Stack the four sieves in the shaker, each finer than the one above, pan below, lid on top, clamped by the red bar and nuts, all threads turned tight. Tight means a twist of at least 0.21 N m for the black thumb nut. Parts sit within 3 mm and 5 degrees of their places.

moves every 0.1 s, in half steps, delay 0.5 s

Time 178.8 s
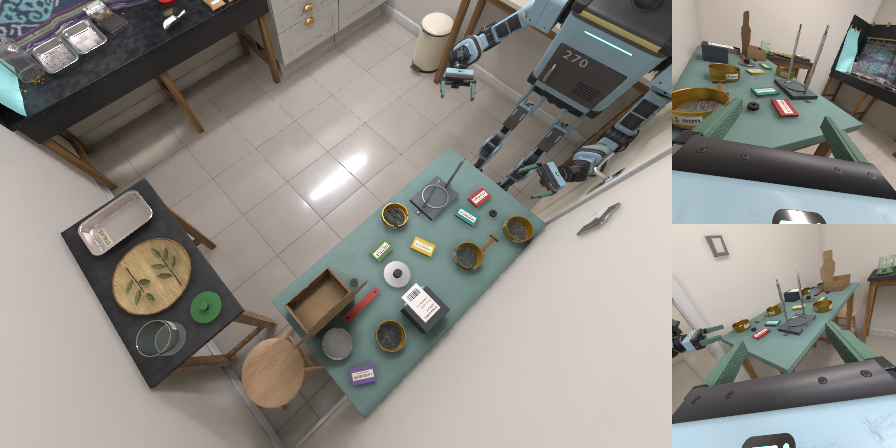C568 R621745486484507402401500516110e681762595 L683771398403508478478500598110e798777456

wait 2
B500498500
B501495500
B501492500
B501490500
B501488500
B501486500
B501484500
B502482500
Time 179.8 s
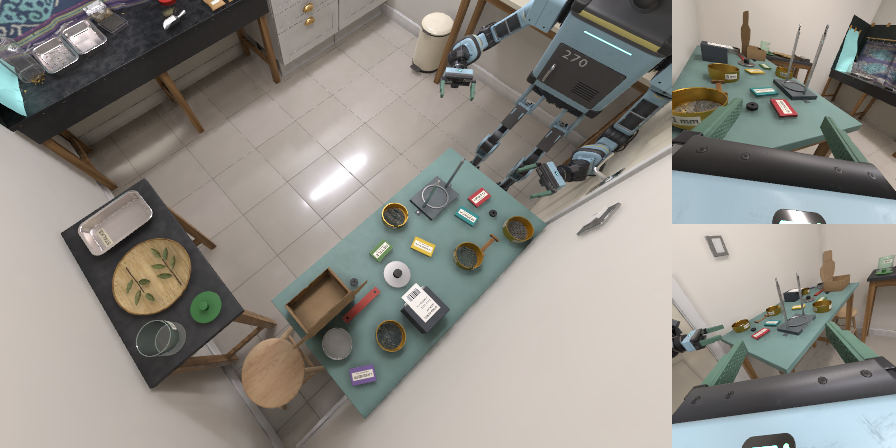C568 R621745487484507402401500516110e681762595 L682771399403508478478500598110e797777456

B502480500
B503478500
B503476500
B503474500
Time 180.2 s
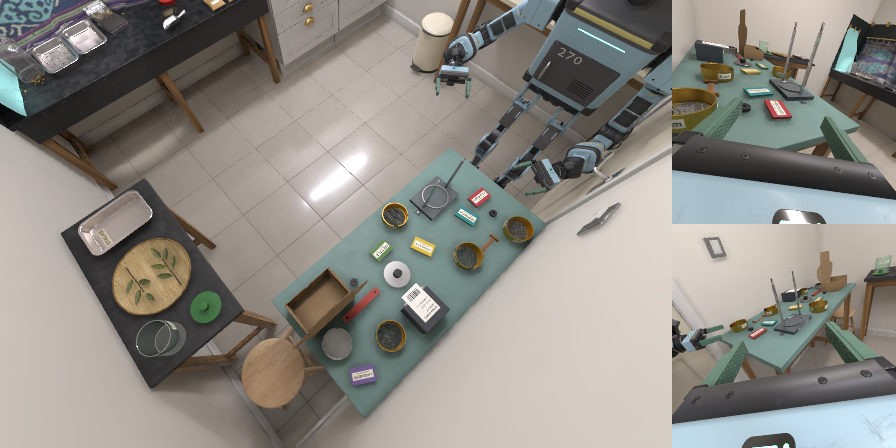C568 R616745491484507402401500516110e677762598 L678771402403508478478500598110e793777460

B502472500
B503470500
B503468500
B503467501
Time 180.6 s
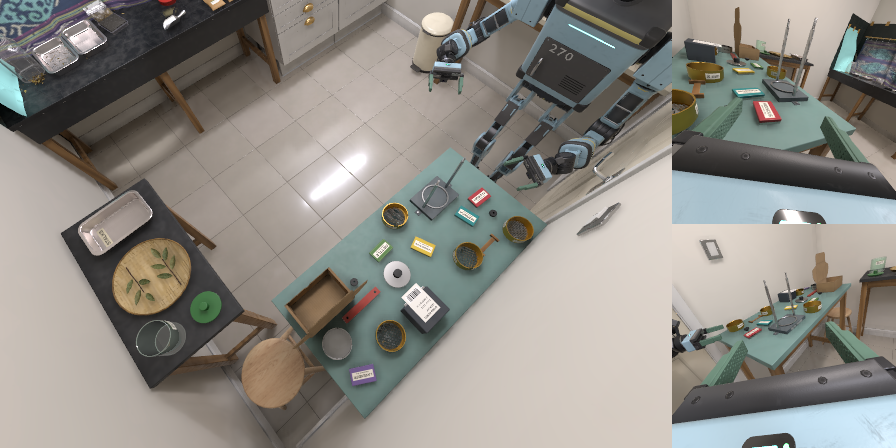C568 R609745496484507402401500516110e670762604 L671771408403508478478500598110e786777465

B504466501
B504465500
B504464500
B503463500
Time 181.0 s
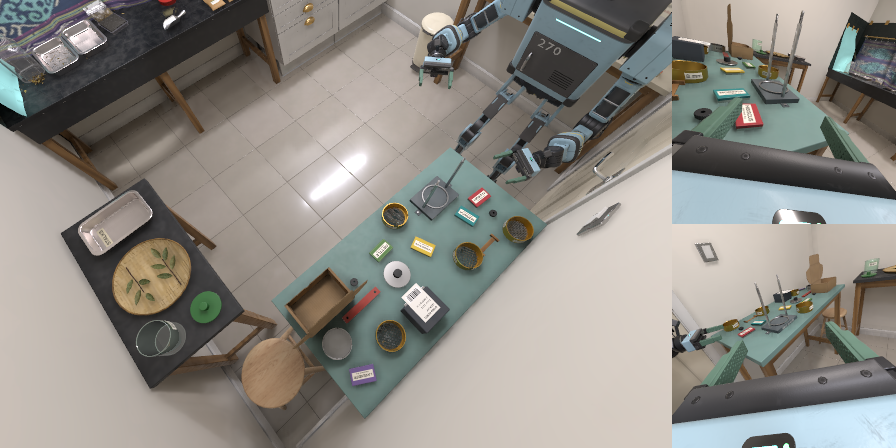C568 R599745504484507402401500516110e660762612 L661770416403508478478500598110e777777473

B503462500
B504462500
B504461500
B504460500
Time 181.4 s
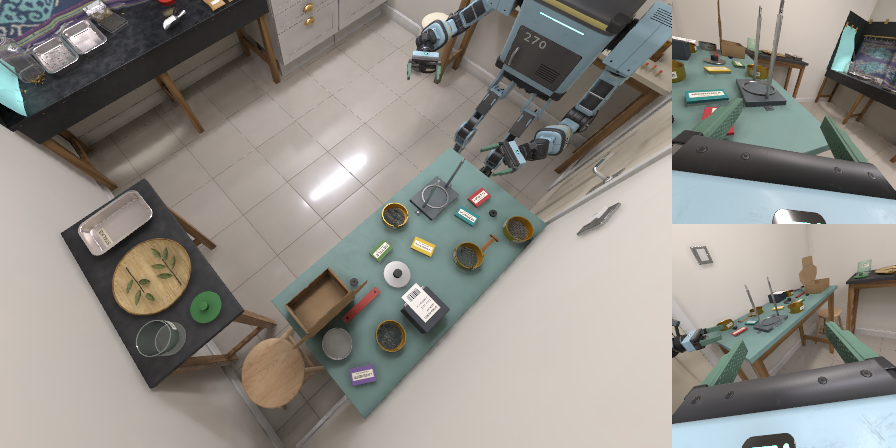C568 R587745514484507402401500516110e649762621 L649771425403508478478500598110e765777482

B504460500
B504460500
B504460500
B504460500
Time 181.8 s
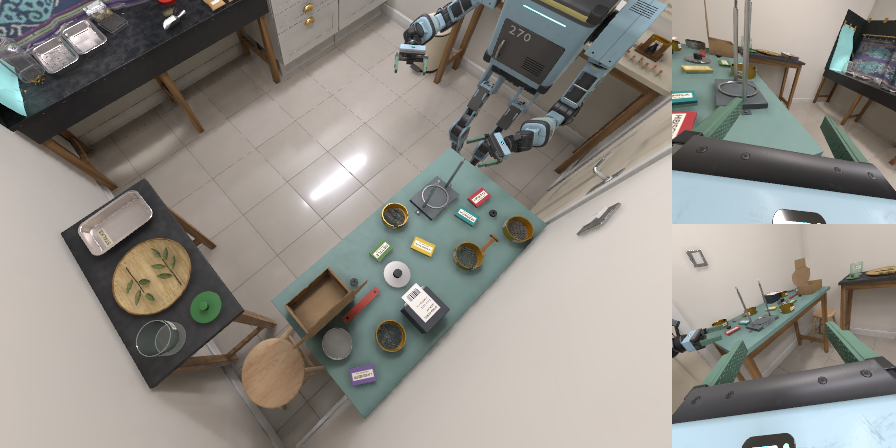C568 R574745524484507402401500516110e636762631 L636770436403508478478500598110e752777493

B504461500
B504461500
B504461501
B504462501
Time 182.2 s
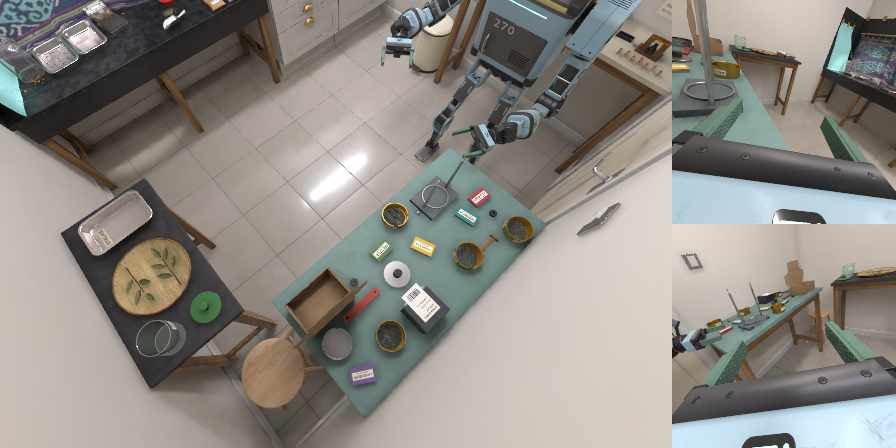C568 R561745536484507402401500516110e622762642 L623771447403508478478500598110e738777504

B504463500
B504464500
B504465500
B504466500
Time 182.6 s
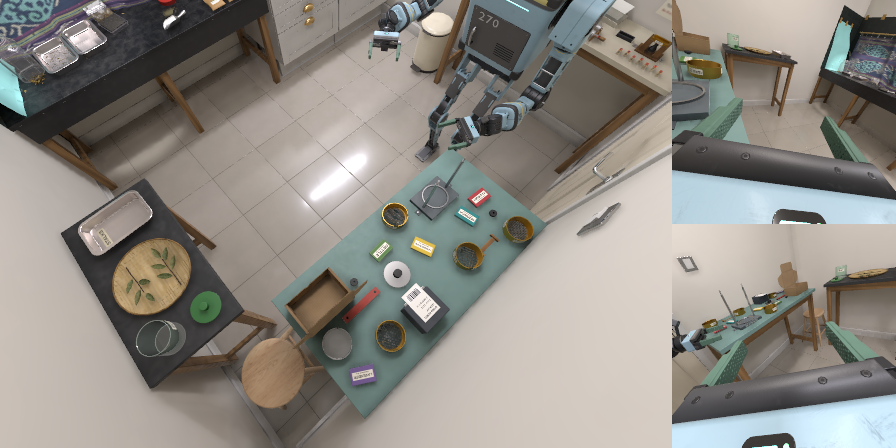C568 R547745546484507402401500516110e608762653 L609771458403508478478500598110e725777515

B503467500
B503469500
B503470500
B503472500
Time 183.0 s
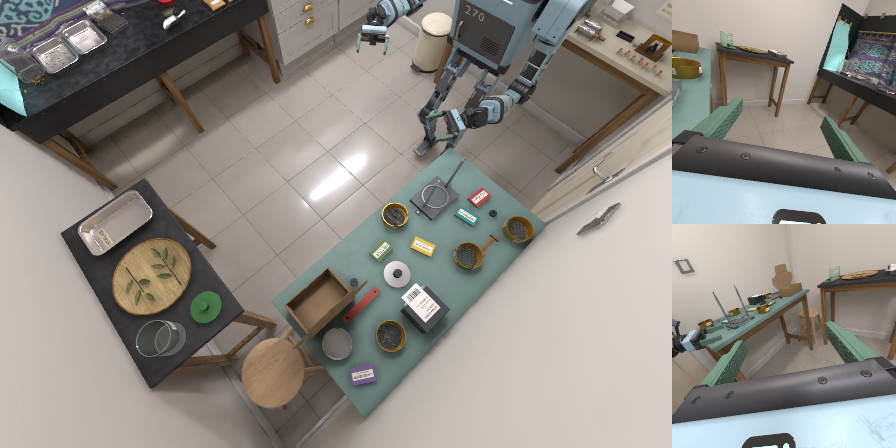C568 R534745556484507401401500516110e595762664 L596771468403508478478500598110e712777525

B503474500
B502476500
B502477500
B502479500
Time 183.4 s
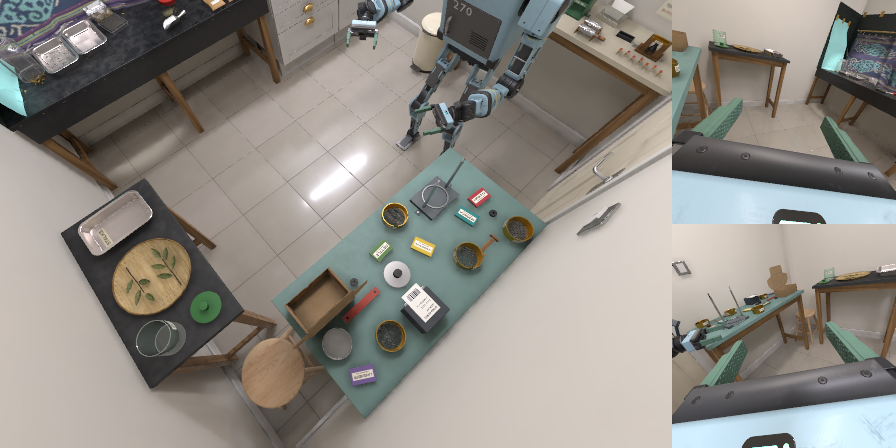C568 R523745565484507401401500516110e584762673 L585770477403508478478500598110e701777534

B502482500
B502484500
B501486500
B501488500
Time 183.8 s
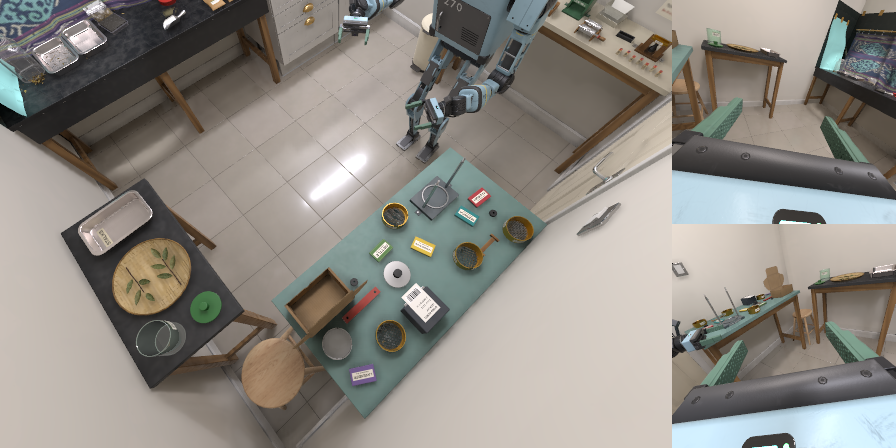C568 R514745572484507401401500516110e575762680 L576771484403508478478500598110e691777542

B501490500
B501493500
B501495500
hold
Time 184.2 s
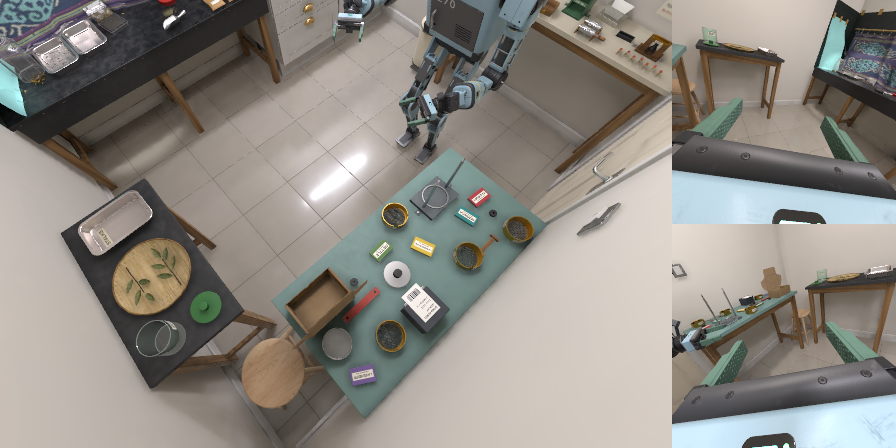C568 R508745577484507401401500516110e568762685 L570771489403508478478500598110e685777547

hold
hold
hold
L501498497497500499500
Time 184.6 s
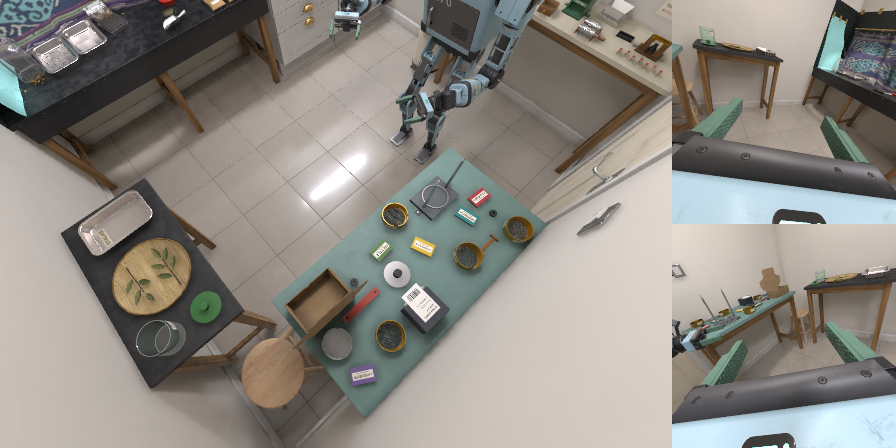C568 R505745580484507401401500516110e565762688 L567771492403508478478500598110e682777550

L499492491490498499500
L498482482479496497500
L498472472468494495500
L500462464458492495500e504494466
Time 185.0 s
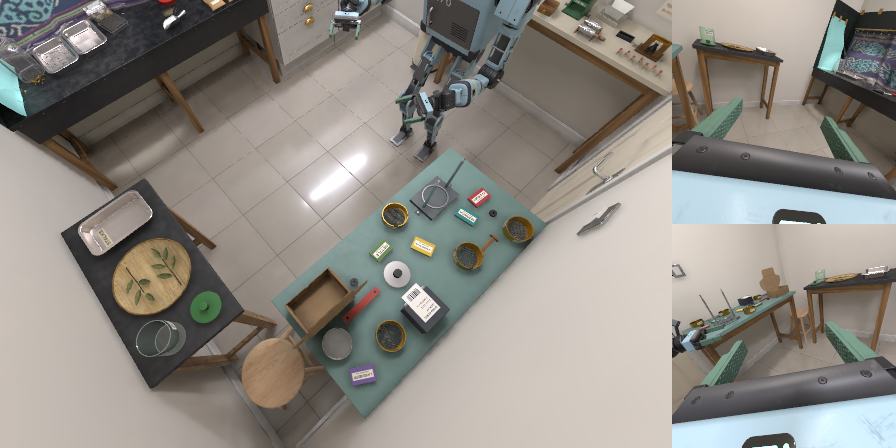C568 R505745580484507401401500516110e564762688 L567771492403508478478500598110e681777550

L501450458448490494500e507492457
L502434453436488495500e504490452
L503420450426484494500e501486448
L504404452416482494500
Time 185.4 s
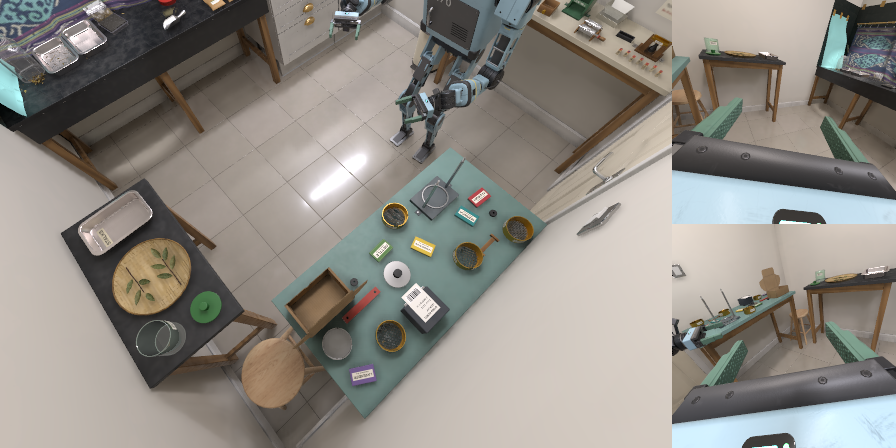C568 R505745580484507401401500516110e564762688 L567768489403507475476512596110e681776549

L507388457407480495500
L509376467398478496500
L514360481391476496500
L516354499385474498500
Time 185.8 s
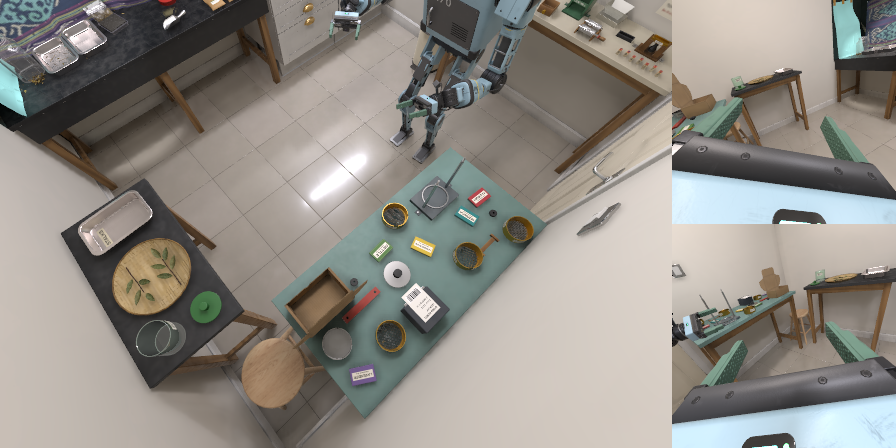C568 R505745580484507401401500516110e564762688 L567756479406498467470552580110e681775540

L519352518377472501500
L524354539372470504500
L526364560369470506500
L526384579367470510500e517440433
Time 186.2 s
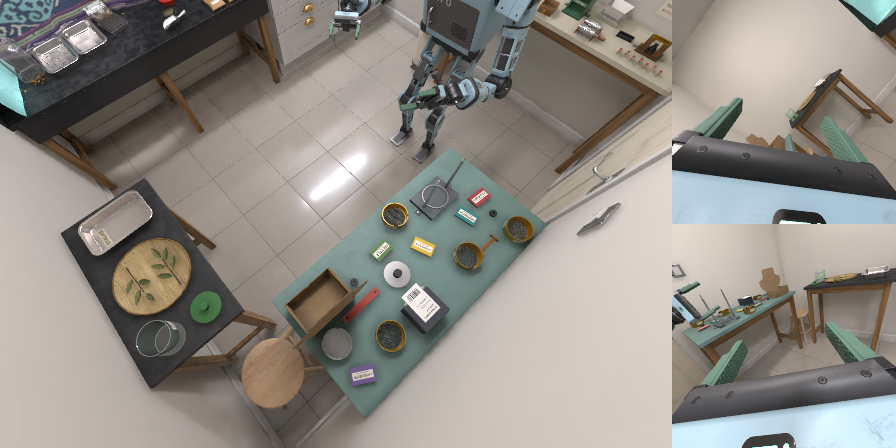C568 R505745580484507401401500516110e564762688 L568730471411474462465592519110e682770527

L529406594364470512500e519438439
L530432602363472515500e523434441
L529462601364474517500e528428445
L528492595365478518500
